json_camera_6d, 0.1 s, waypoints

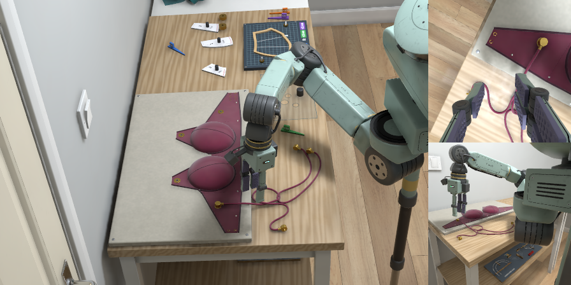R 102 117 1779, -2 79 62, -44 -56 70, 40. Base. Camera 1366, -8 -76 -65
{"arm": {"position": [0.102, 0.117, 1.779], "rotation": [-0.897, 0.261, -0.358, -0.443, -0.558, 0.702], "gripper": 0.040}, "base": [0.000, 0.000, 0.000]}

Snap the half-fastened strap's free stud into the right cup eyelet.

{"arm": {"position": [0.134, 0.130, 1.773], "rotation": [-0.491, 0.487, -0.722, -0.871, -0.262, 0.415], "gripper": 0.040}, "base": [0.000, 0.000, 0.000]}
